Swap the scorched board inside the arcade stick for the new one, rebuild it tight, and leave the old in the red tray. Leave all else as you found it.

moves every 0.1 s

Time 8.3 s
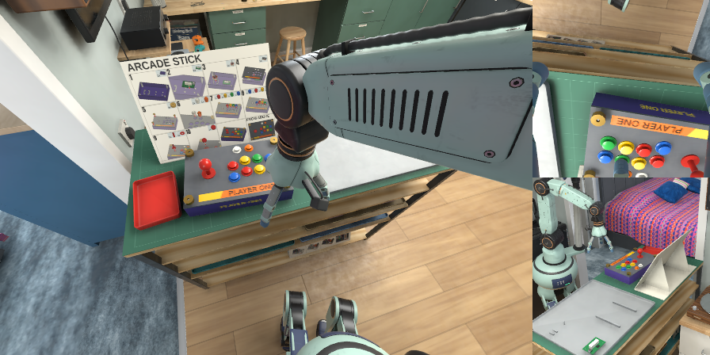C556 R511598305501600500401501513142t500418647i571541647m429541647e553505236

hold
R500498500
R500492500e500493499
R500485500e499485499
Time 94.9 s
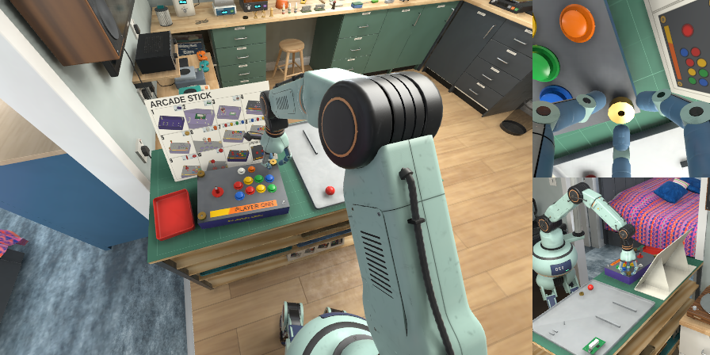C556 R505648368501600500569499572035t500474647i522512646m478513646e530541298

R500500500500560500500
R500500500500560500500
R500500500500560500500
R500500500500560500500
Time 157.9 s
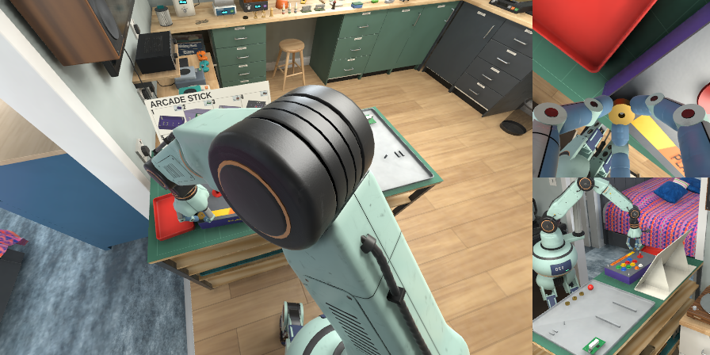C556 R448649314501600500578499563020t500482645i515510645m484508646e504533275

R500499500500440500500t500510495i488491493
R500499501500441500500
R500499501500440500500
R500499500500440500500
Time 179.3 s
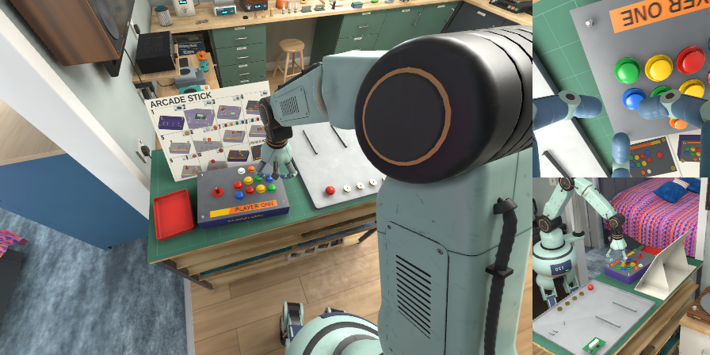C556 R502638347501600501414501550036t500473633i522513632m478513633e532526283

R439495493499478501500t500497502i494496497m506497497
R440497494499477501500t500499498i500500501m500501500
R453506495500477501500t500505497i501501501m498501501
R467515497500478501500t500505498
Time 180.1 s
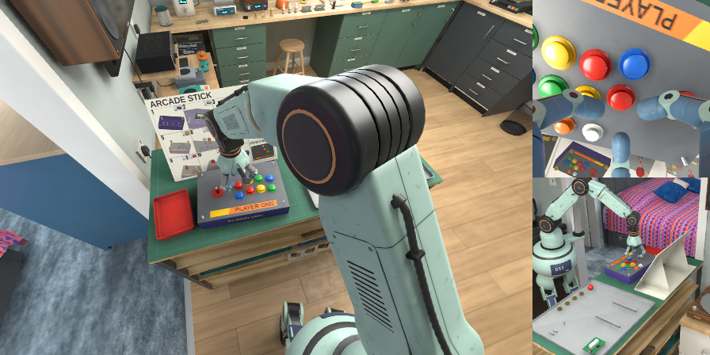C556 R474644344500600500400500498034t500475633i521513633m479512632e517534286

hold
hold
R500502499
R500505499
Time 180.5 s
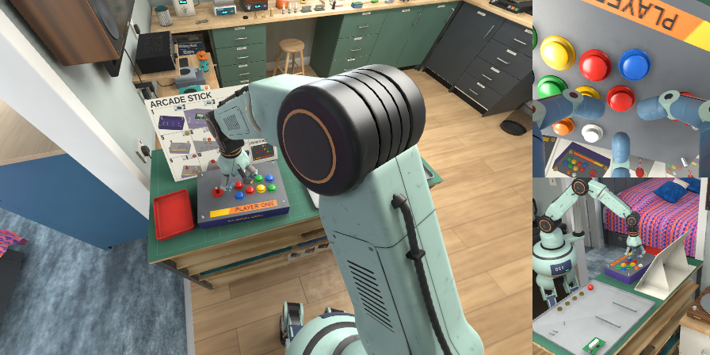C556 R474645344500600500400500498034t500475633i521513633m479512632e517534286

R500506499
R500506500
R500506500
R500506500
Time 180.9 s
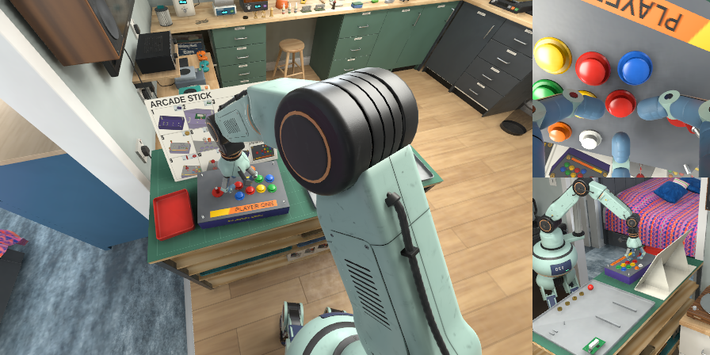C556 R474648344500600500400500498034t500475633i521513633m479512632e517535287

R500506500
R500506500
R500505500
R500505500
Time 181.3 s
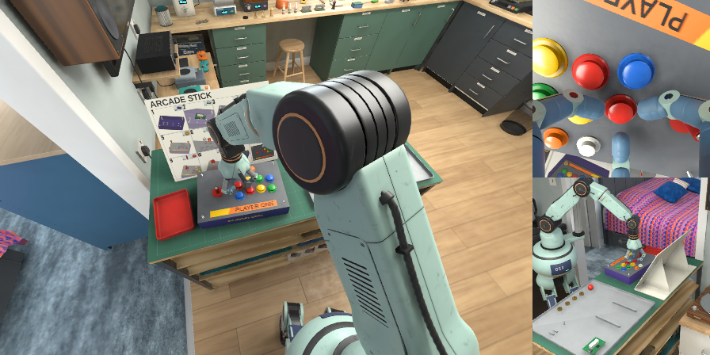C556 R474650344500600500400500498034t500475633i521513633m479512632e516537288

R500506500
R500506500
R500505500
R500504500
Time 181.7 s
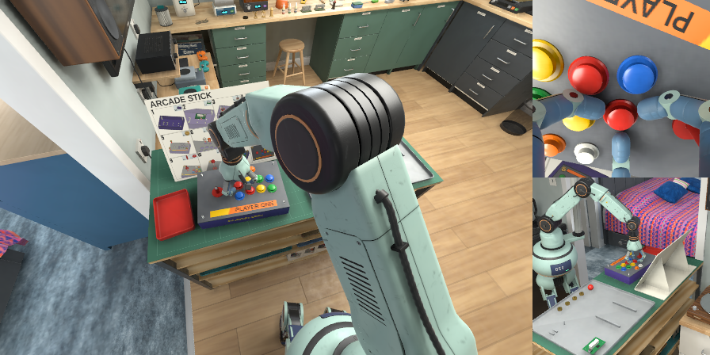C556 R474652344500600500400500498034t500475633i521513633m479512632e516538289

R500503500
R500503500
R500504500
R500500500
hold
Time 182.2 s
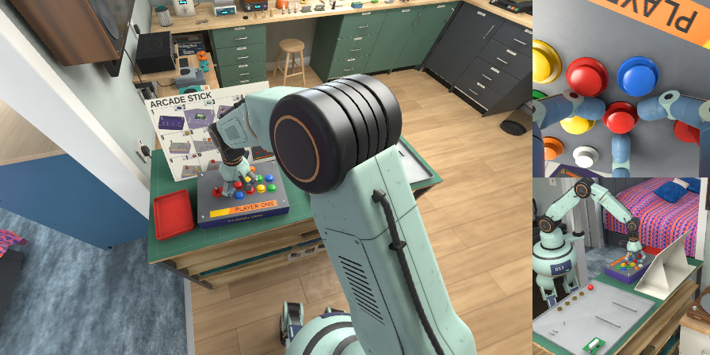C556 R474653344500600500400500498033t500475632i521513632m479512632e515538289

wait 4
Rt500502500i498499500m502499500
R500500499501500499500t500505500i496497500m504498500
Rm504498500
R500500500t500504500i496497500m504498500
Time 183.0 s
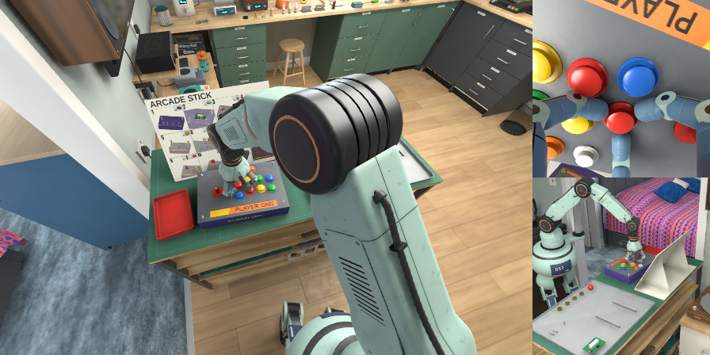C556 R474653344501600501400501498028t500478633i518511632m480511633e515538289

Rt500499500i496498500m500500499
Rt500506496i491495494m510494494
Rt500513491i482489486m519489486
Rt500517489i479488482m523487482
Rt500518487i476487479m525486479
Rt500516489i478488482m523487482
Rt500514491i482489485m519489486
Ri480489485m520488485
Rt500517488i477487480m524487481
R500499500500500498500t500519487i475486478m526485479
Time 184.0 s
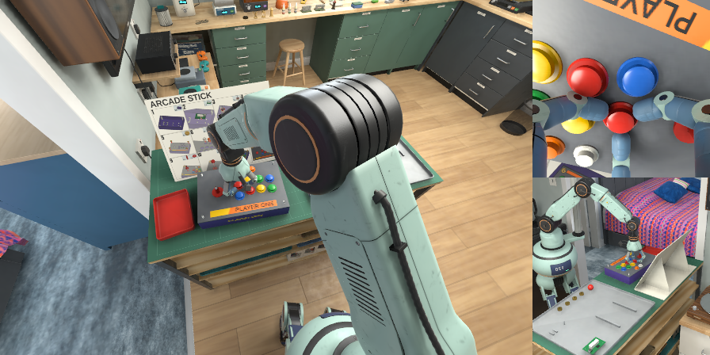C556 R474653344501600501400501498027t500478633i518510633m480511633e515538289

R500498500500500496500t500518488i477487480m524486481
R499497500499500495500t500515490i480489484m520488485
R500496500499500496500t500517488i478488481m523487482
R500496501500499497500t500519486i476487479m524486480
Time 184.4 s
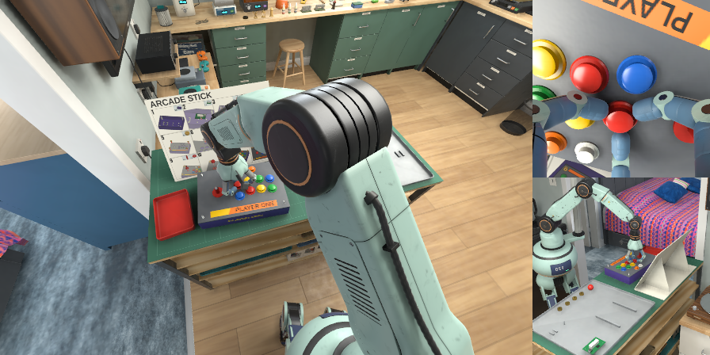C556 R474652344507600500400507498027t500478634i518510633m481511633e513539289

Rt500515489i480489484m521489485
R500500500500500500500t500514490i481490485m519489486
hold
hold
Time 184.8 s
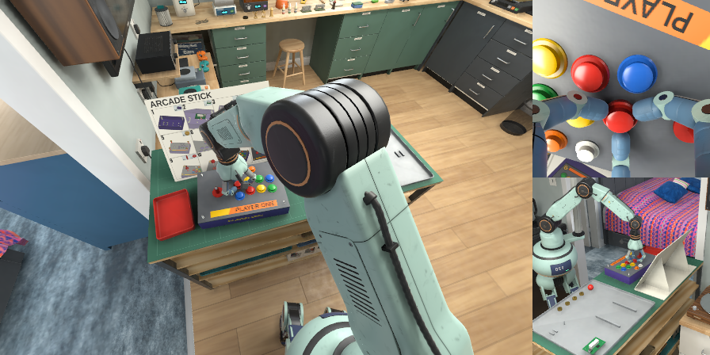C556 R474652344508600500400508498027t500478633i518510633m481511633e513539289

R500502500500500503500
R500504500500500506500
R501505500501500506500
R501505500
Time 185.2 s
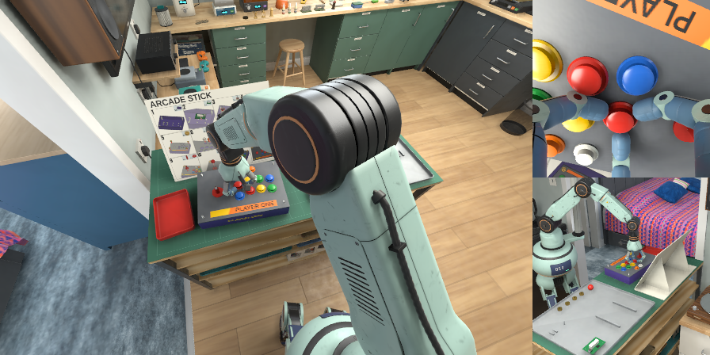C556 R474653344501600501400501498027t500478633i518510633m481511633e515538289

R500507500500500501500t500516489i479489483m521488484
R500508500t500517488i477487480m523486481
R500508500t500519487i475486478m525486479
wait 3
R499504500
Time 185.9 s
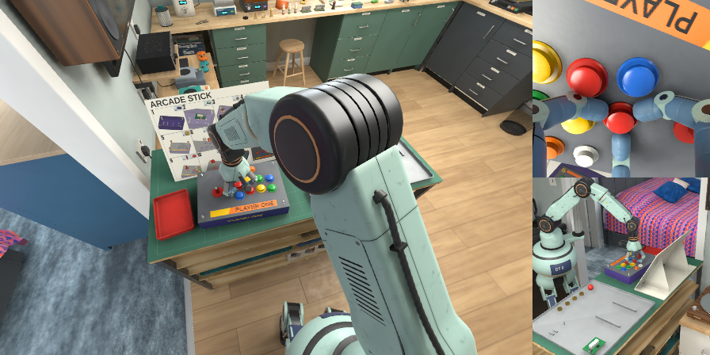C556 R474653344500600501400500498028t500478632i518510633m481511633e515538289

R499501500
hold
R500501500
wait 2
R499500500
R499499500499500499500
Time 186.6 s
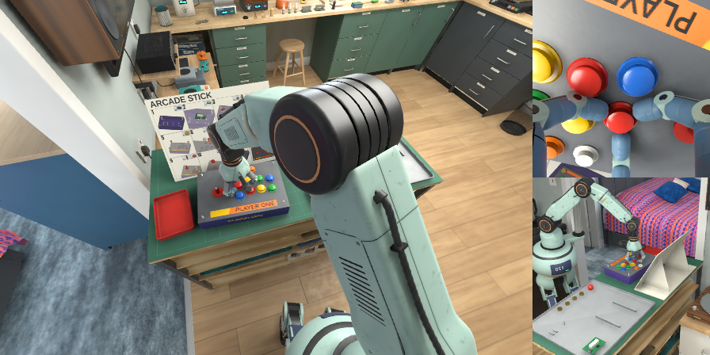C556 R474653344501600501400501498027t500478633i518510633m481511633e515538289

R499497501499500498500t500518487i477487480m524486480
R499496500500500497500t500516489i479488483m522488483
R500495500500500497500t500517488i478488482m522487482
R500494500500500497500t500519486i476487479m524486480
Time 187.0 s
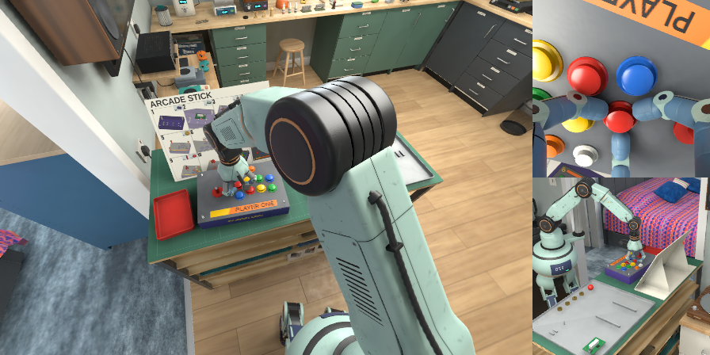C556 R474652343505600500400505498027t500478633i518510633m481511633e514539289

R500494500499500497500t500520485i475487478m525486479
R500494500499500497500
R500494500499500497500
R499492500499500497500
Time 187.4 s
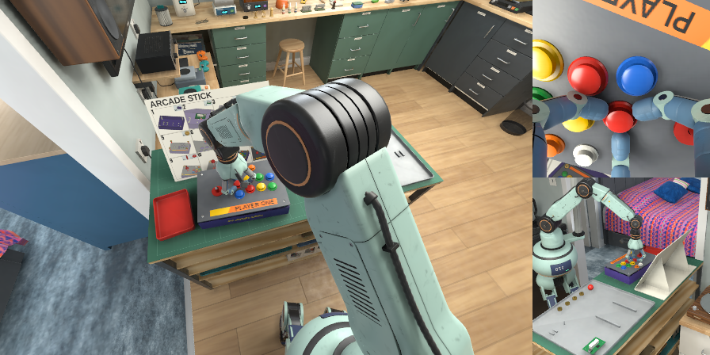C556 R474650344509600499400509498027t500478634i518510633m481511633e513539288

R499492500500500497500
R500493499
R500495499500500499500
hold
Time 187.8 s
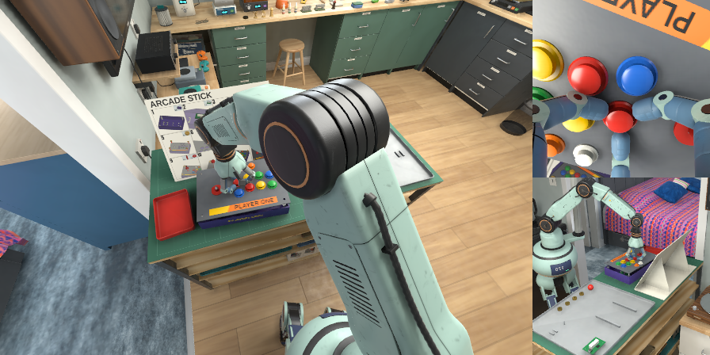C556 R474648344511599499401511498027t500478634i518510633m481511633e512539288

hold
R500497500499500500500
R500496500499500501500
R500494500
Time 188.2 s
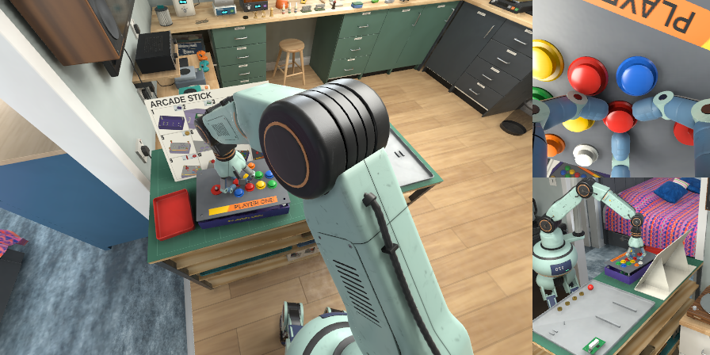C556 R474648344511599498401511498027t500478634i518510633m481511633e513539288

R500492500
R500490500500500501500
R500489499501500502500
R501488499501500503500
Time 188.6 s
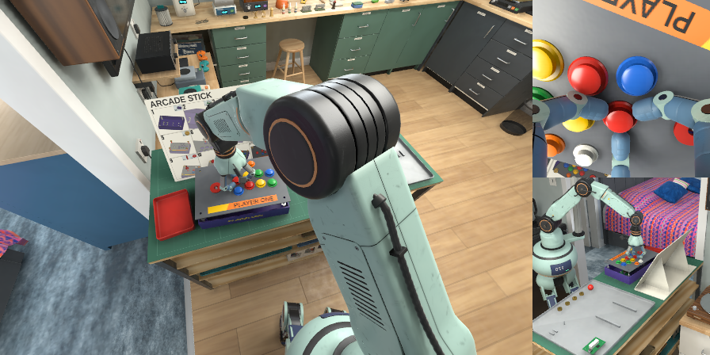C556 R474645344509600499400509498027t500478634i518510633m481511633e514537287

R501488499500500503500
R502487500500500502500
R504486501
R513488503
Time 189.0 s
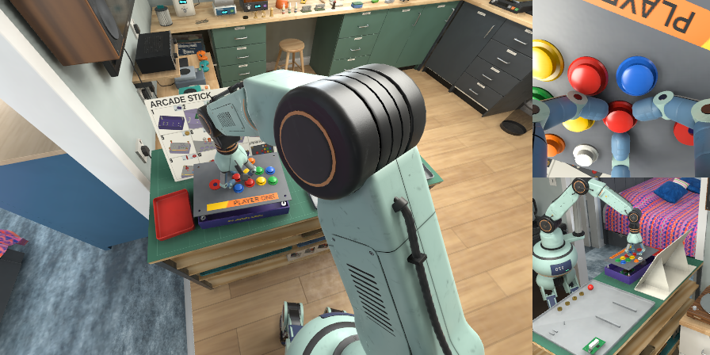C556 R474640344505600500400505498027t500478634i518510633m481511633e517533285

R524492505
R536496507500499500500
R543498508500498500500t500520484m525486480
R546499510
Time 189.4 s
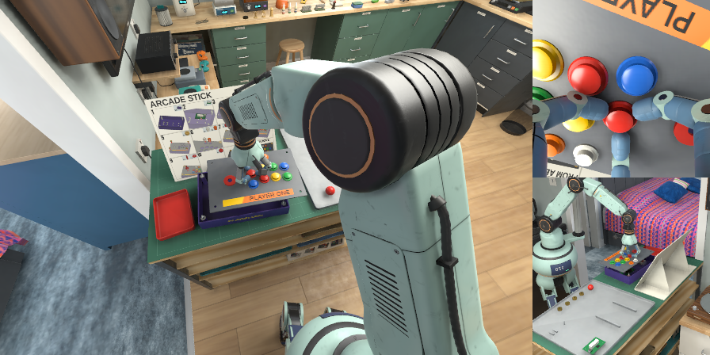C556 R488638347505600500400505497027t500478634i518510633m481511633e524530285

R546499512
R546501515500499499500
R546501517
R545502520500499499500
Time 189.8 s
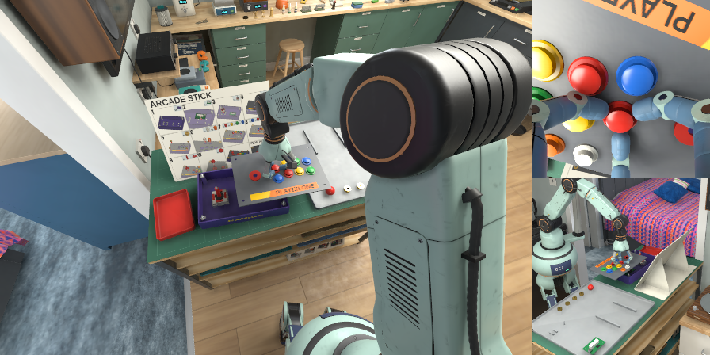C556 R508639353505600500400505495027t500478634i518510633m481511633e533529287

R544503522500499499500
R542503523500499499500
R543503523500499499500
R543503523
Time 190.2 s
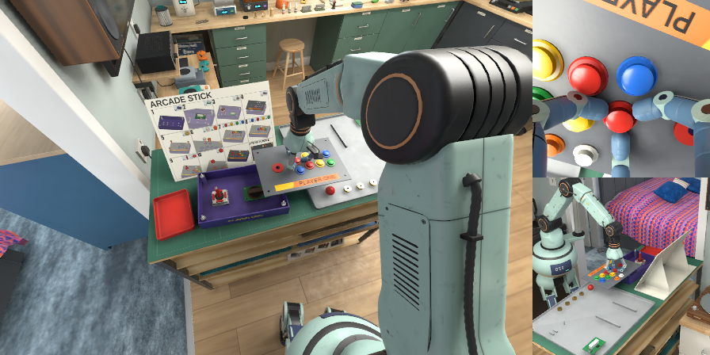C556 R527642363505600499400505494027t500478634i518510633m481511633e540532292

R542503523500499499500
R542504523
R542504523500499500500t500520483i475487479
R542503524500499500500
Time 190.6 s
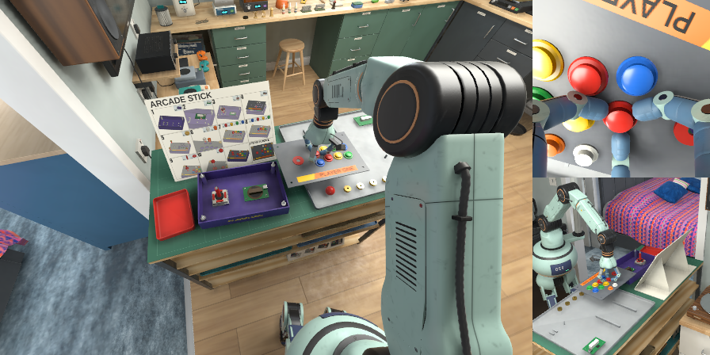C556 R546644373505600499400505492027t500478634i518510633m481511633e548539299

R542503523501498499500
R542507523
R538512521500499499500
R527521514
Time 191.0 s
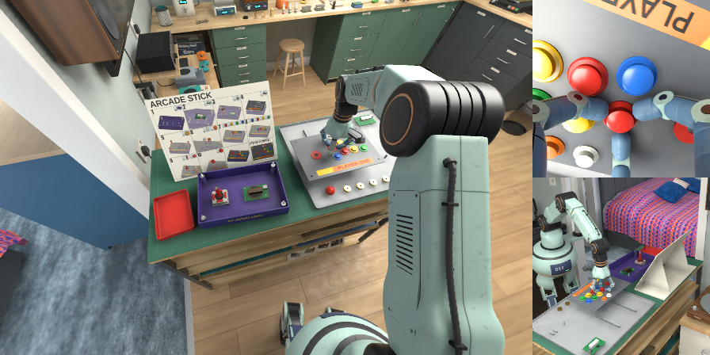C556 R563648383505600499401505490027t500478633i518510633m481511633e556549305

R514528508
R505528503
R501522500
R499513499
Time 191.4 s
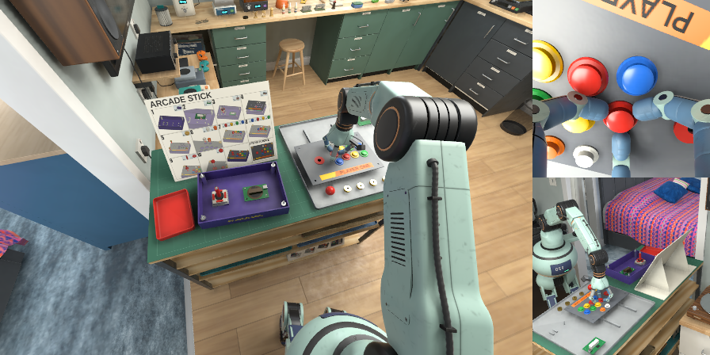C556 R567660385506600499401505490027t500478633i518510633m481511633e558557310

R499508500501500500500t500516488i480489484m520489486
Rt500506496i492496495m507496496
R500501499t500499500i501501500m499500500
Rt500497499i503502500m497502500
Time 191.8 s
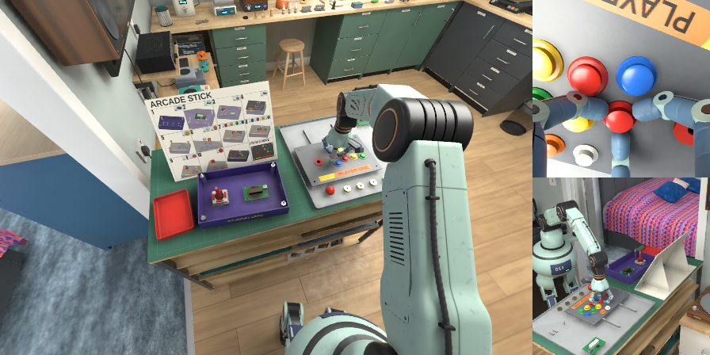C556 R567662386505600500401505490027t500478634i518510633m481511633e558557310

Rt500495499i504503500m496503500
Rt500496500
Ri503502501
Ri503501501
R500500500m498501501
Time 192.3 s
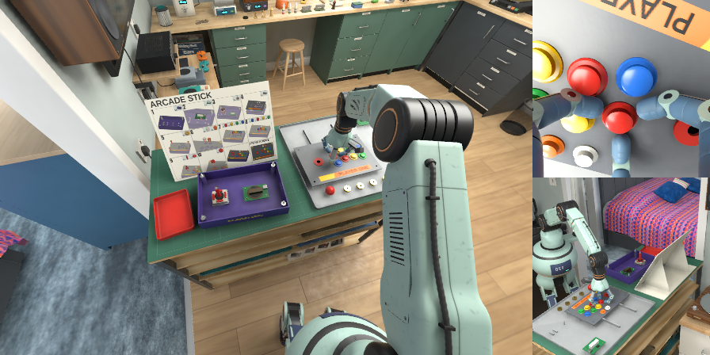C556 R567662386506600500401505490036t500473633i521512633m477513632e558557310

R500495500
R500489500i502501501
R500482500500500503500i500501500m501499500
R500478500500500506500t500501500i499500500m502499500
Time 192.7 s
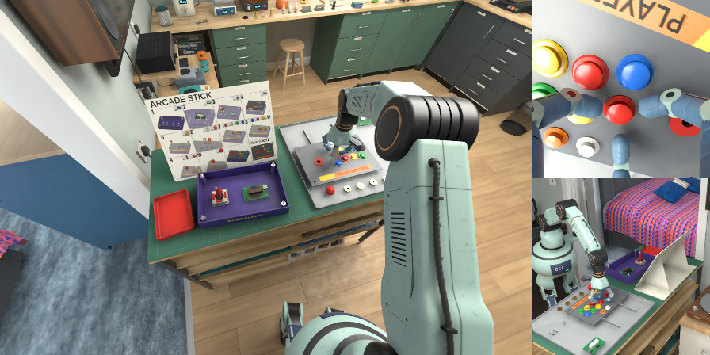C556 R567657385504600500401504490038t500473633i523513633m476514633e558555309

R501478500i499500499
R501482500t500501499
R500489501
R499497500t500501500i499500500
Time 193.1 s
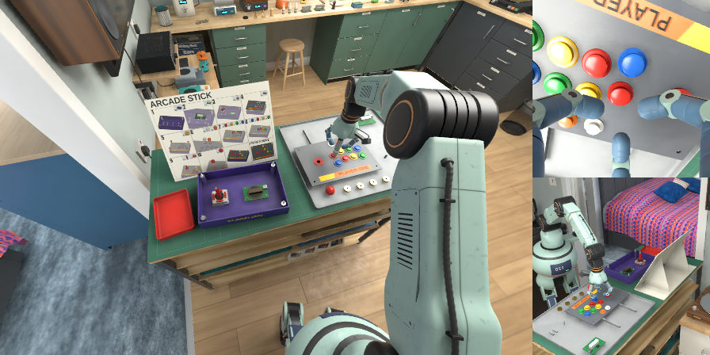C556 R567650386500600500400500490035t500474633i522513633m478513633e559552307

hold
R500500500
hold
Rt500493505i506503505m495503505
Rt500477514i521512514m480512514
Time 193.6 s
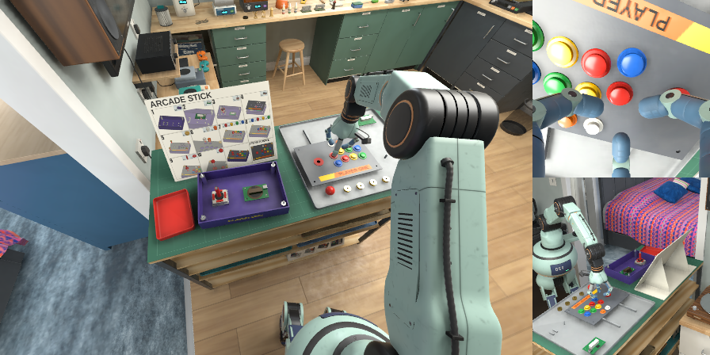C556 R567650385500600500400500490042t500471636i525514636m475514636e559552307

Rt500461515i534519515m467519515
Rt500453507i538522508m462522508
Rt500466500i531517500m469518500
hold
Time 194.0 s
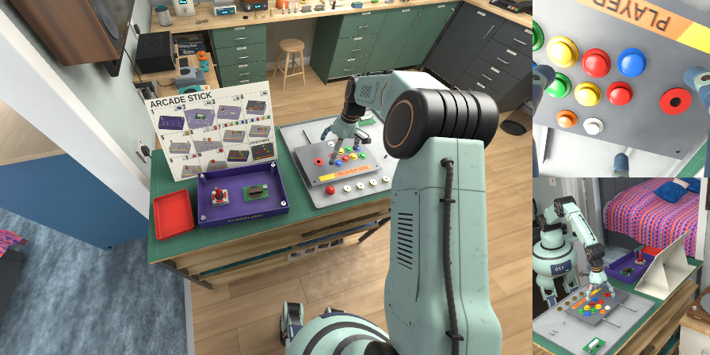C556 R567650385500600500400500490139t500421647i567538648m433539648e559552307

hold
hold
R494499497500503500500t500505500i494497500m505497500
R486497493500506500500t500515500i489494500m510494500
